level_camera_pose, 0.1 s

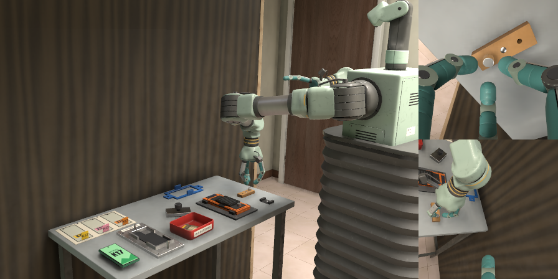R 344 258 1725, -92 32 -22, -27 -13 95, 142, tips 0 -82 147, 71 41 147, -71 41 147. L 173 592 1661, 1 100 0, -71 0 -70, 26, tips 0 21 146, 18 -10 147, -18 -11 147. Camera 648, 0 25 97, 100 -1 0
R586564681408532478473487595142t500500500i500500500m500500500 L543648665501600500429500430026t500500500i500500500m500500500

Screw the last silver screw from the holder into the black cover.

L544649666500600501435500424026t500501501
